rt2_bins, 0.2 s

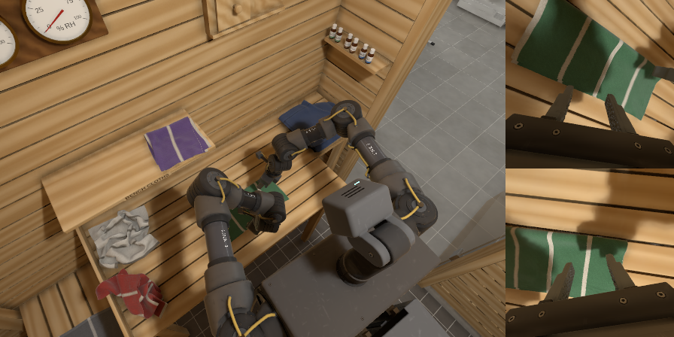R 543 -138 85, 26 13 -96, 42 -91 -1, 54. L 418 -11 80, 45 -7 -89, 31 -92 23, 54. Base. Camera 51 262 1189, 44 -30 -85, -54 -84 2

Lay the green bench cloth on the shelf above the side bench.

0 136 150 122 121 143 109 121 131 121 122 143 122 115 121 128 128 128
